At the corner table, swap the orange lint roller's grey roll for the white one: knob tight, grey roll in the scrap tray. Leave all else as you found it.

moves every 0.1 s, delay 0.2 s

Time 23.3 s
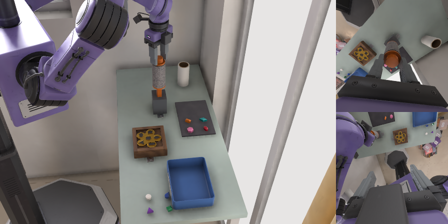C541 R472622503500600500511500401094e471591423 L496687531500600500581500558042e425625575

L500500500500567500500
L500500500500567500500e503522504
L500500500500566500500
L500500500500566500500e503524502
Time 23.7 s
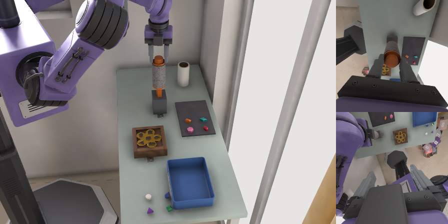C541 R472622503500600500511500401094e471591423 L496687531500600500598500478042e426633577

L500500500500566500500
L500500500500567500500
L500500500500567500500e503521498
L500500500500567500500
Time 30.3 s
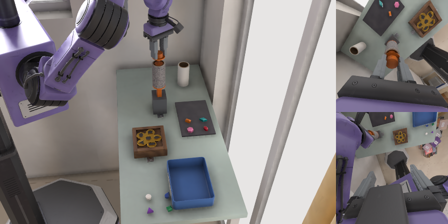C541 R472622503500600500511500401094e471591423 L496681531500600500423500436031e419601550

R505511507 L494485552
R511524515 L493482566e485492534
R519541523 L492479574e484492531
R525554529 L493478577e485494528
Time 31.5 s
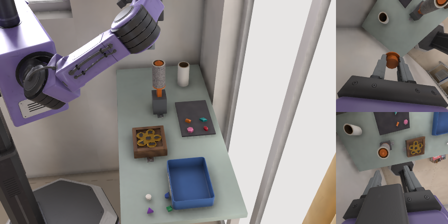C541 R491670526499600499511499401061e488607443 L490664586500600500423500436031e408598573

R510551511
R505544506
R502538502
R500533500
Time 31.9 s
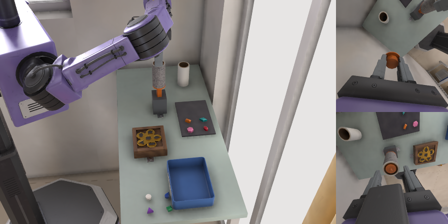C541 R496690531500600499511499401061e492616450 L490664586500600500423500436031e408598573

R500522500
hold
R500501500
hold
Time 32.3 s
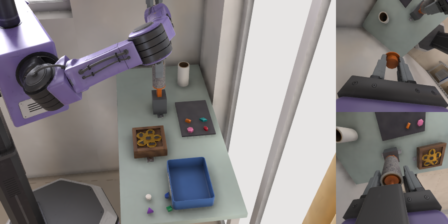C541 R496699531500600500511500401061e494620451 L490664586500600500423500436031e408598573

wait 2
R500500500
R500500500500500500497
R500500500500500500496
hold
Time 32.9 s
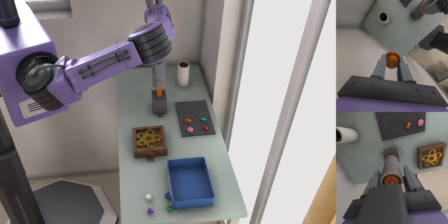C541 R496699531500600500511500401061e494620451 L490664586500600500423500436031e408598573

R500500500500500500497
hold
R499500500500500500497
hold
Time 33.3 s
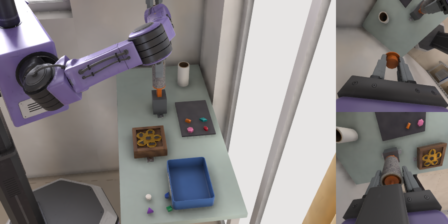C541 R496699531500600500511500401054e494620451 L490664586500600500423500436031e408598573

R500500500500500500497
hold
hold
R500494500500500500497
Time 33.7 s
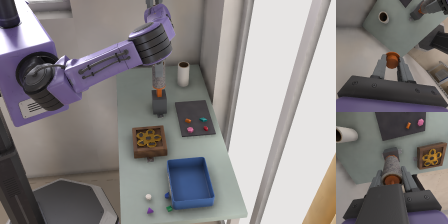C541 R496699531500600500511500401048e494620451 L490664586500600500423500436031e408598573

R500485500
R500476501500500500496
R499472500500500500509 L499499500
R499471500
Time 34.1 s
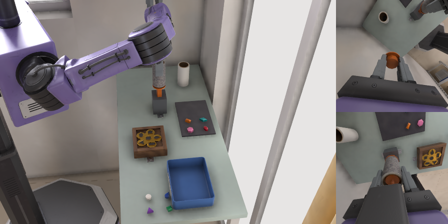C541 R496696531500600500511500401047e493618450 L490664586500600500423500436031e408598573

R500471500
R500478500
R500487500
hold
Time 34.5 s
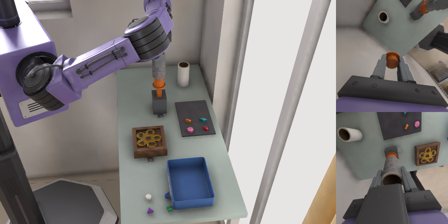C541 R496685531500600500511500401047e492614449 L490664586500600500423500436031e408598573

hold
hold
R500490500
R500480500
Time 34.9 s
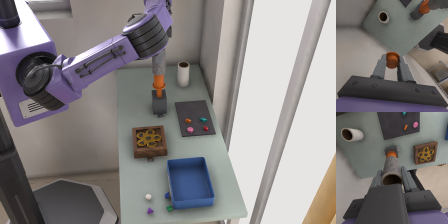C541 R496683531500600500511500401047e491614449 L490664586500600500423500436031e408598573

R500471500
R500469499
R501470496
R503474489
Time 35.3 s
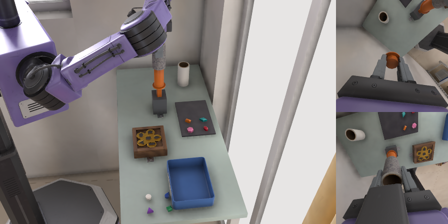C541 R496675531500600500511500401047e490610448 L490664586500600500423500436031e408598573

R510485470500503500500
R516497450500505500500
R520511435500507500500
R521518429500508500500
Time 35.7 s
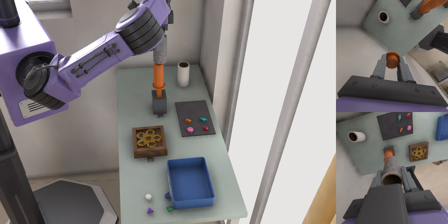C541 R499669523500600500508500400047e489608439 L490664586500600500423500436031e408598573

R521524429499510500500
R520527430499510500500
R519530431499510500500
R519532431499510500500
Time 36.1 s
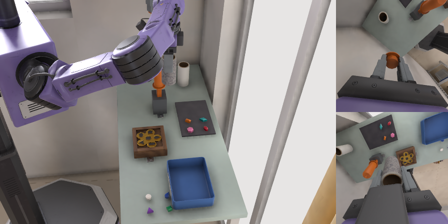C541 R507676497500600501497501400047e488614415 L490664586500600500423500436031e408598573

R518533432499510500500
R518535432499510500500
R517536433499509500500 L500500500
R516538434499509500500
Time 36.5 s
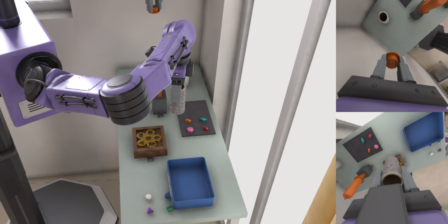C541 R515688473500600501484501401047e482627395 L490664586500600500423500436031e408598573

R515539435499510500500
R515541436499510500500
R513542441499508500500
R511543449498506500500
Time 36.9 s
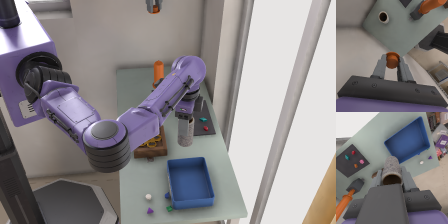C541 R521702450500600502473502404047e471648381 L490664586500600500423500436031e408598573

R506542466
R503541482
R501540494
R500538498
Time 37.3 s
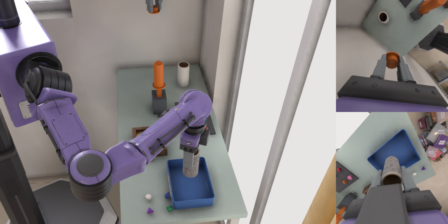C541 R524717436500600500468500405047e463661377 L490664586500600500423500436031e408598573

R500530500
R500520500
R500510500
hold
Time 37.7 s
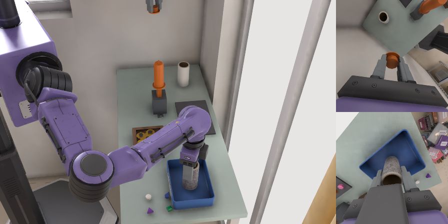C541 R524729435500600500468500405047e464661378 L490664586500600500423500436031e408598573

hold
hold
R499502500500500501521
hold
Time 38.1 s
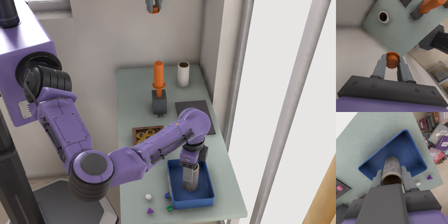C541 R524729435500600500468500405047e464661378 L490664586500600500423500436031e408598573

hold
hold
R500497500
R500486500
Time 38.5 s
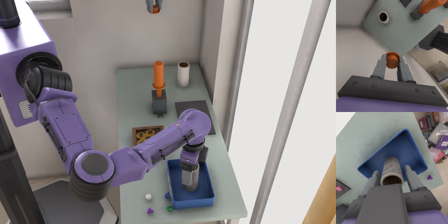C541 R524730435500600500468500405068e464661378 L490664586500600500423500436031e408598573

R500473501
R500463504
R499460511500499499500
R498462530500496498500
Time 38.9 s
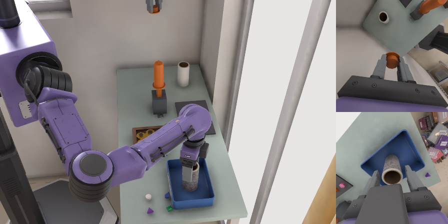C541 R524722436500600500468500405068e464660378 L490664586500600500423500436031e408598573

R497467549499492496500
R498473563498488494500
R498478569498485493500
R498482573499483492500
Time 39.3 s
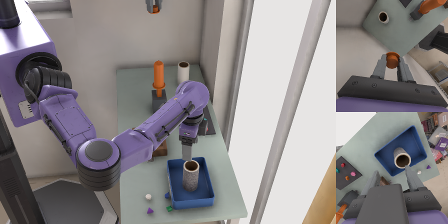C541 R523709450504600499476500403068e473646382 L490664586500600500423500436031e408598573

R497486574500483492500
R498489575500482492500e531465558
R499490576501482491500
R500492577502482491500
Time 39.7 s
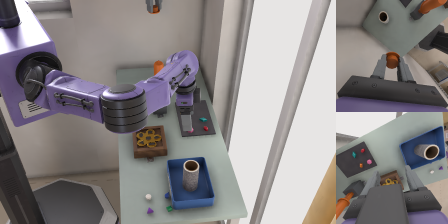C541 R522703476515599498497499400068e486624402 L490664586500600500423500436031e408598573

R500493578503482491500
R500494578503482491500
R500495578503482491500
R501497578503482491500
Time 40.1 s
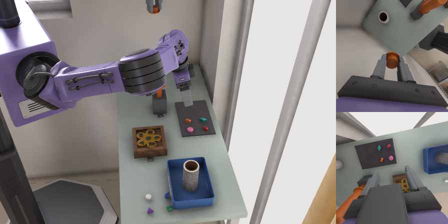C541 R521701504525597504519499402068e492618424 L490664586500600500423500436031e408598573

R502499578504482492500
R503501578504482492500
R503502578505482492500
R503505578505482491500
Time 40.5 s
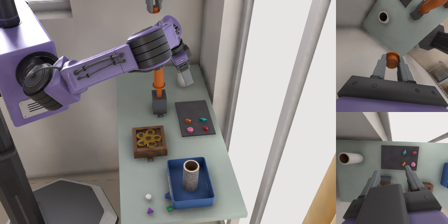C541 R521700531532594514540500408068e494619446 L490664586500600500423500436031e408598573

R503508578506482492500
R503513576506483492500
R504518571505485494500
R503523555504490495500
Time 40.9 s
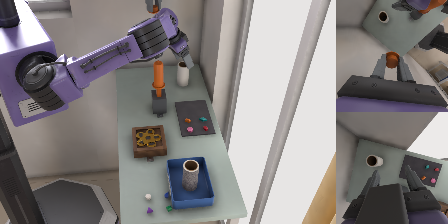C541 R522703559537589526558500419068e492626466 L490664586500600500423500436031e408598573

R503524536
R502518518502498498500
hold
hold
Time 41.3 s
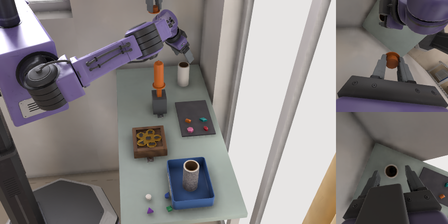C541 R522711575537587532565500424068e487636479 L490664586500600500423500436031e408598573

hold
hold
R501514502500500500497
R502528504
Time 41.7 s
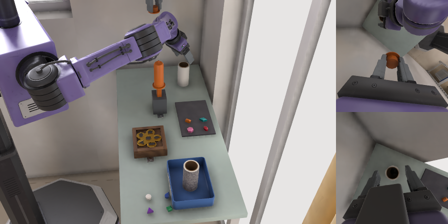C541 R522711575538587533566500425068e487636479 L490664586500600500423500436031e408598573

R501539503500500500497
R502536502
R500525501500500500497
hold
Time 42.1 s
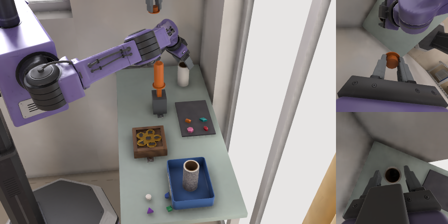C541 R523723576538587533566500425062e486644482 L490664586500600500423500436031e408598573

R499502500500500500497
hold
hold
R501500500501500500497
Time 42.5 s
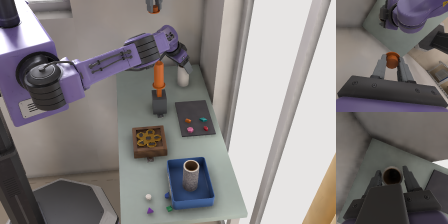C541 R523726576538587533566500425056e486646483 L490664586500600500423500436031e408598573

hold
R500500500500500500497
hold
R499499500500500500497
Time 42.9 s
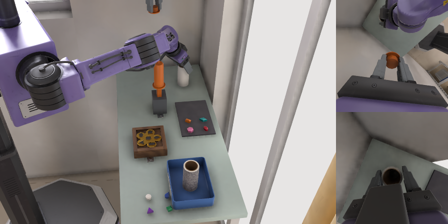C541 R523726576537587533566501425050e486646482 L490664586500600500423500436031e408598573

hold
R500499500500500500497
hold
R500498500
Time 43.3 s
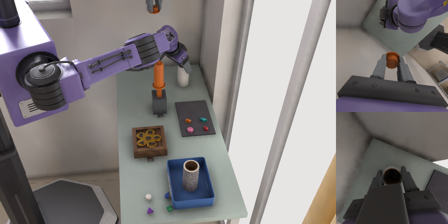C541 R523726576537587533566500425047e486646482 L490664586500600500423500436031e408598573

R500486500
R500472499
R500461499
R499458497
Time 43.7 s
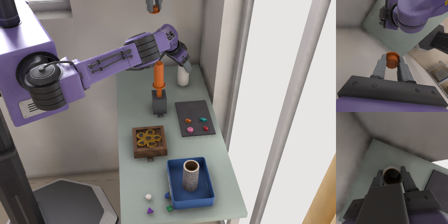C541 R523721576538587533566500425047e486643482 L490664586500600500423500436031e408598573

R495455490
R491451481
R486446470
R482442463
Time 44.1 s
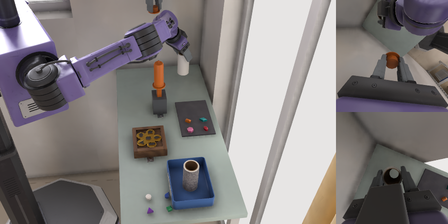C541 R522706573538587533566500425047e488632476 L490664586500600500423500436031e408598573

R479441458
R477443456
R474445455
R472448453
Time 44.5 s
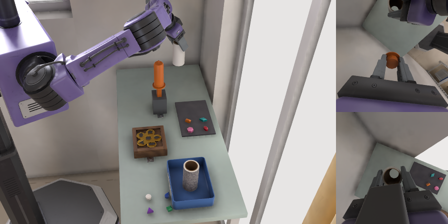C541 R515685559538586534566500425047e490616460 L490664586500600500423500436031e408598573

R469453451
R467460450
R470473457
R476486467
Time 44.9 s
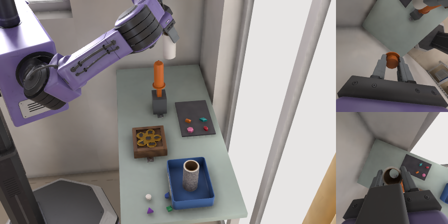C541 R504667542538586534566501425047e487605441 L490664586500600500423500436031e408598573

R486496481
hold
hold
R500501500
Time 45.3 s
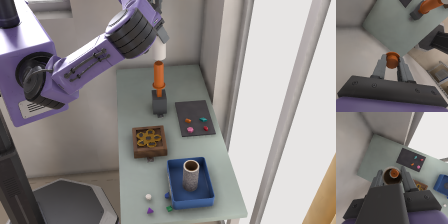C541 R498664533538586533566500425047e485603432 L490664586500600500423500436031e408598573

hold
R499501499
R499507499
R498514500
R498517500
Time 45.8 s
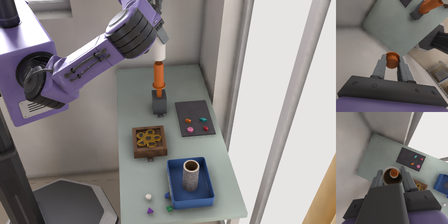C541 R498664533537587533566500425047e485603432 L490664586500600500423500436031e408598573

R498517500e506508502
R499516500
R500517500
R500521500
